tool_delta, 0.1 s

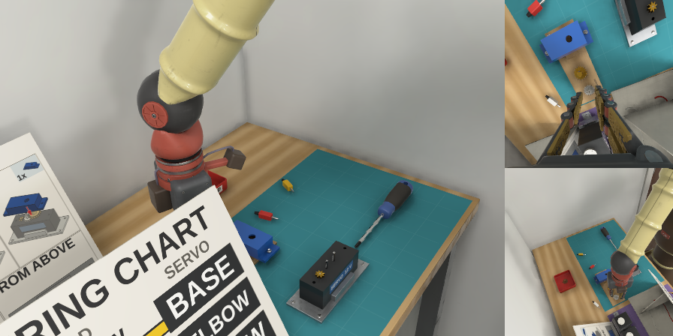R -116 552 579, 1 100 0, 49 -1 -87, 27. Camera 613, -3 55 84, 100 5 0

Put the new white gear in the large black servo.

R500500509
